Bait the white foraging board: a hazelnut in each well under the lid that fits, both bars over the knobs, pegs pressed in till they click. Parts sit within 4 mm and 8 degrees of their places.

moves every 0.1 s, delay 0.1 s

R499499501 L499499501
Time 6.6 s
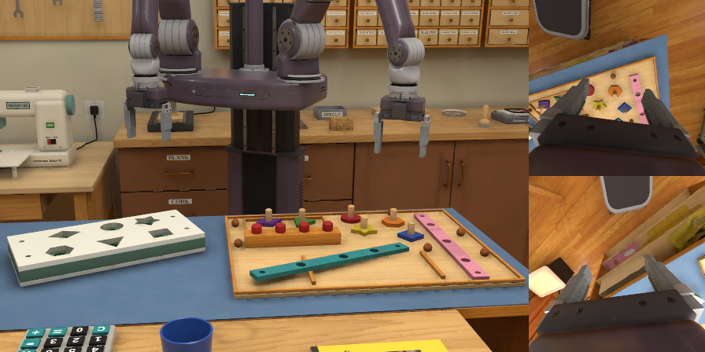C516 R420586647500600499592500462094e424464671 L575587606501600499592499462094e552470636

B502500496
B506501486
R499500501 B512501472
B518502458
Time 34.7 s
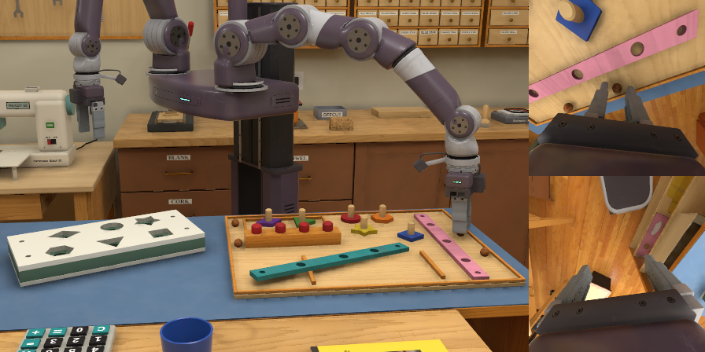C516 R379586659499600500559500419094e395464677 L602620567507600497548499588032e550520596

L499500501
hold
hold
L499499500500500500481
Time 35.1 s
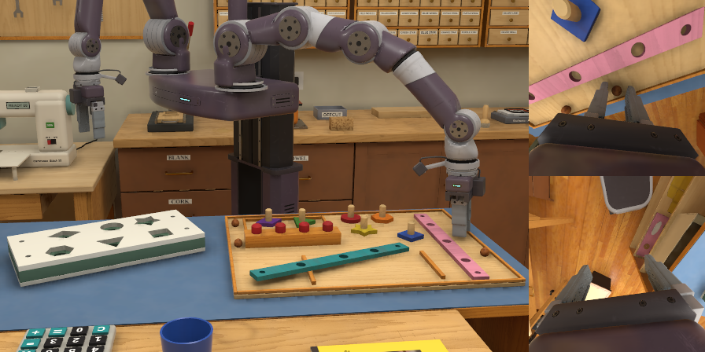C516 R379586659499600500559500419094e395464677 L602621567507600496548500588032e550522596

hold
hold
hold
L499497501
L499488501
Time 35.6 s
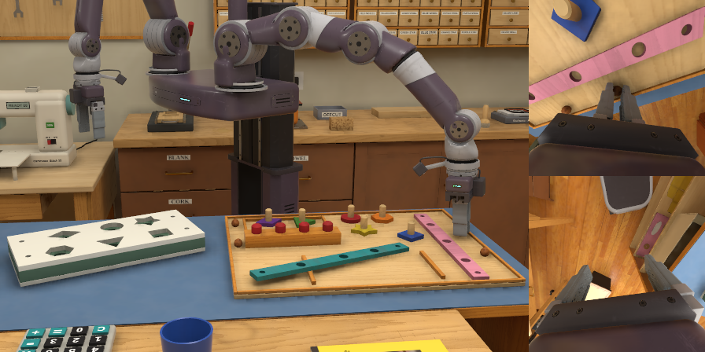C516 R379586659499600500559500419094e395464677 L602621567507600497548499588016e550522596

L498478500500501500500
L488471495500503500500
L475469489500506500500
L461476484500509501500
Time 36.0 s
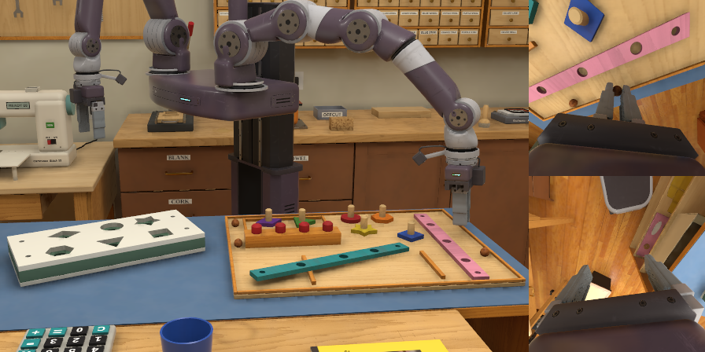C516 R380586659499600500559500419094e395464677 L600613566508600496550500587016e548513596

L452486480501511501500
L448494478501511501500
L446498479500511501500
L446499480499512501500
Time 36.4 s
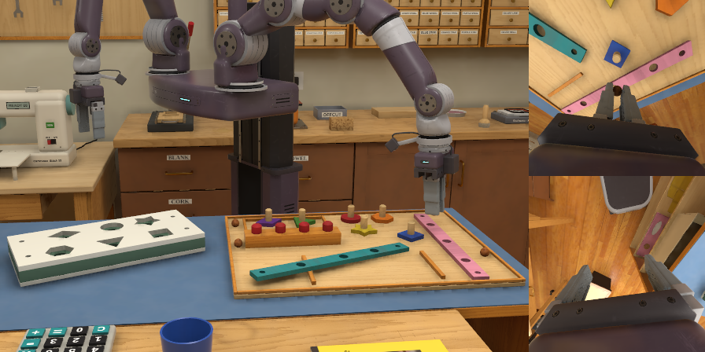C516 R379586659499600500559500419094e395464677 L582607558507600496562499578016e539499590

L446499481500512501500
L445499483500511501500
L445499484500511501500
L445499485500512501500
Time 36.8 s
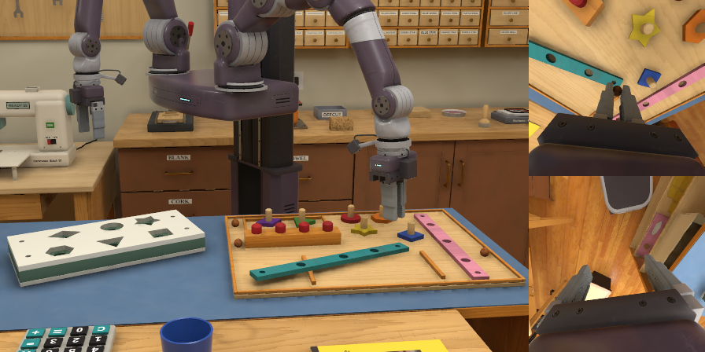C516 R379586659499600500559500419094e395464677 L558606549506600494574499567016e527493583

L444500486500512501500
L444499487500511501500
L444499488500511501500
L444499490499512501500
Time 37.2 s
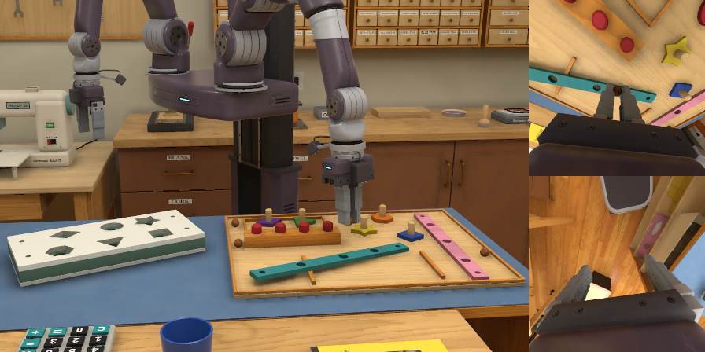C516 R379586659499600500559500419094e395464677 L534606543505600494585499553016e514489577

L444500491499512501500
L443500492500511501500
L443500494500511501500
L443499495500512501500
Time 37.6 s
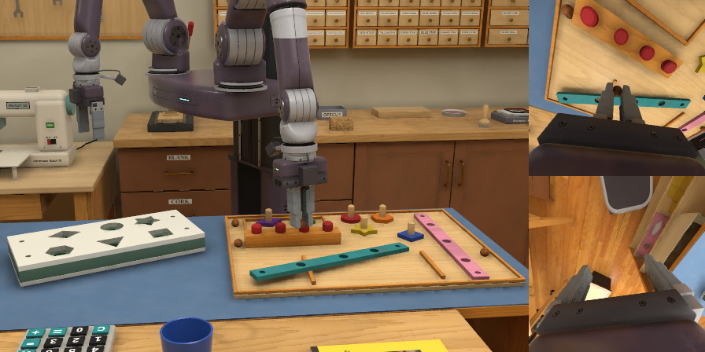C516 R379586659499600500559500419094e395464677 L510606539504600493593499538016e499487573

L443499496500512501500
L443499498500511501500
L443499499500511501500
L443500500500512501500
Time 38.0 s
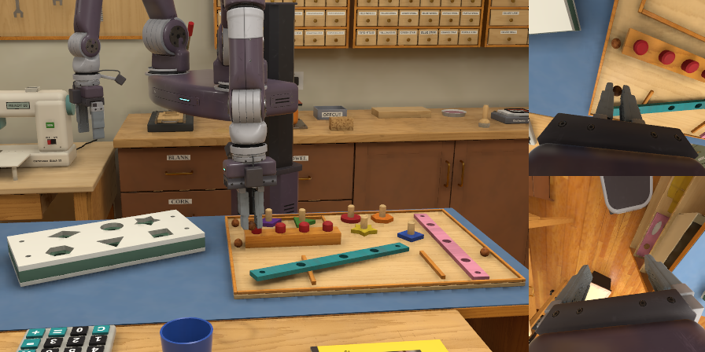C516 R379586659499600500559500419094e395464677 L485606536503600492598499521016e483486571

L443500501500512502500
L443499502500511502500
L443499504500511501500
L443499506500512501500
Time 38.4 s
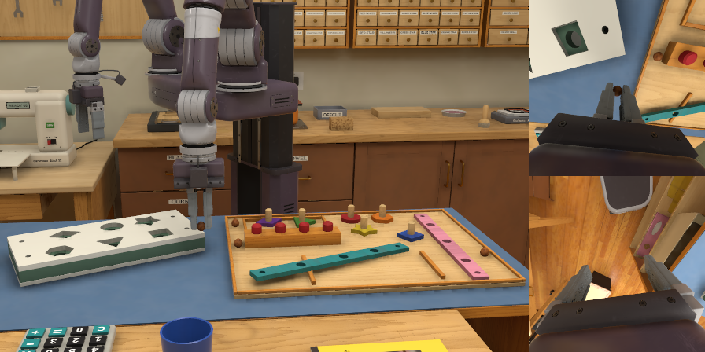C516 R379586659499600500559500419094e396464677 L461606536501600492600499504016e467487571

L443499506500512501500
L443500507500512501500
L443500508500511501500
L444499510500511501500
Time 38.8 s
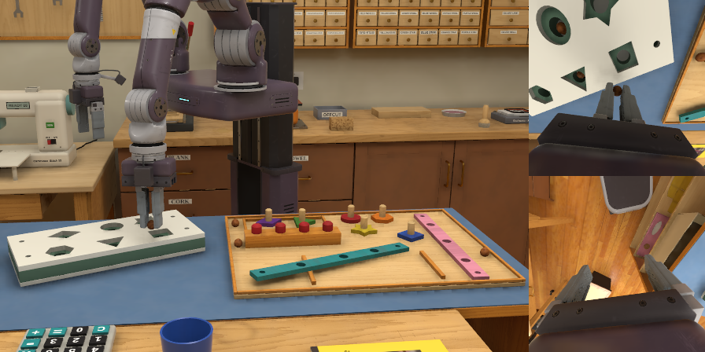C516 R379586659499600500559500419094e396464677 L436606538500600492599499487016e452489575

L444499511500512501500
L444500512500512502500
L445502513500511501500
L449506512500510501500
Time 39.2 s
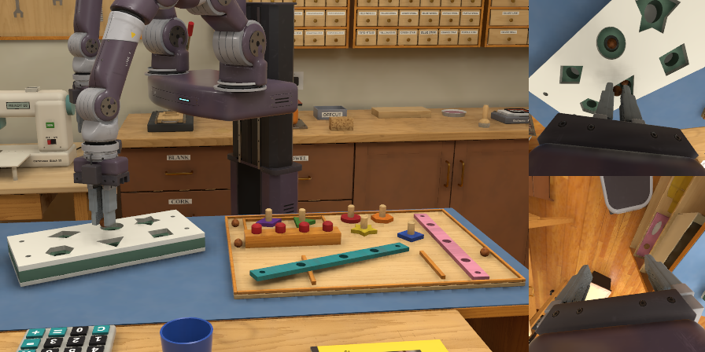C516 R379586659499600500559500419094e396464677 L412607543498600493595499470016e438493579

L457510511500509501500
L472514508500507501500
L486515505
L495509503
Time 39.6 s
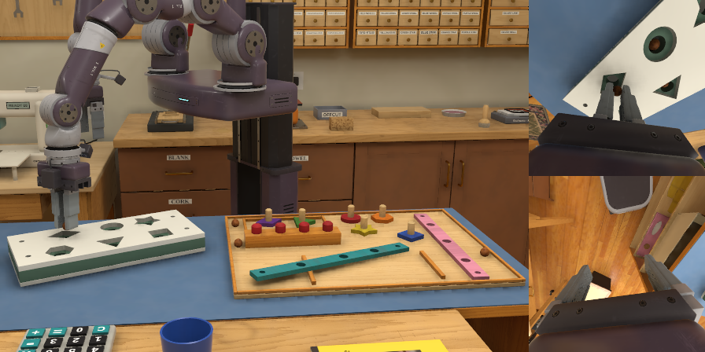C516 R379586659499600500559500419094e396464677 L394611547498600493591499458016e429501583

hold
L500499501
hold
hold
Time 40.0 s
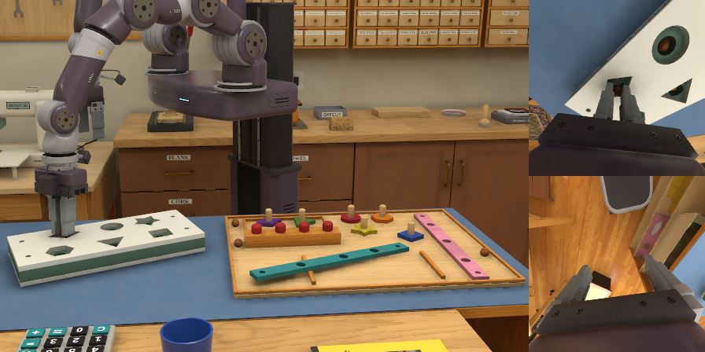C516 R379586659499600500559500419094e396463677 L392613548497600493590500457016e428504583

hold
L501499501
L502499501
hold
hold
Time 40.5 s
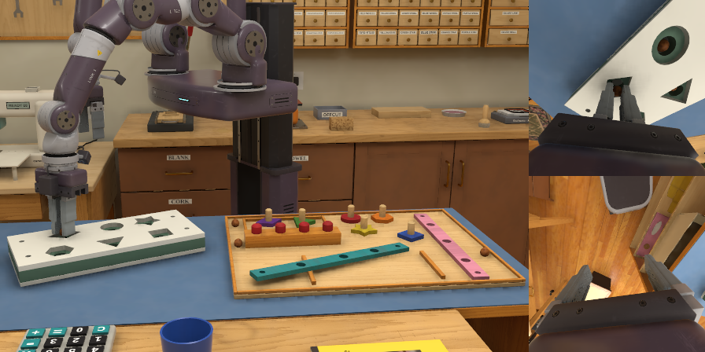C516 R379586659499600500559500419094e396464677 L393613548497600493590500457016e428504583

hold
L501499501500500500516
hold
hold
hold
